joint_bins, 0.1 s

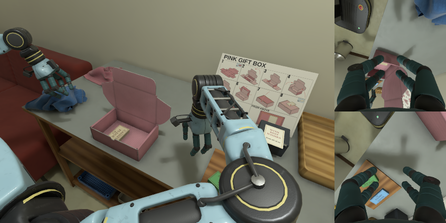R joints 120 56 -117 97 107 -87 -8, 489 -288 137, -1 1 -100, 72 69 0, 53, tips 19 -35 131, 19 34 131, -19 34 131, -19 -35 131. L joints 95 81 -77 118 109 -82 -114, 430 256 186, 19 -38 -90, 90 44 0, 26, tips 19 21 131, 19 -21 131, -19 -21 131, -19 21 131. Torso joints 603. Base. Camera 63 -389 614, 70 34 -63, 48 -88 5

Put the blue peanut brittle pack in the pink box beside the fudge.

124 127 127 108 128 128 134 122 128 128 128 128 128 128 128 128 128 128 128 128 128 128 128 128 128 128 128 59 128 128 128 128 128 128 128 128 128 128 128 128 128 128 128 128
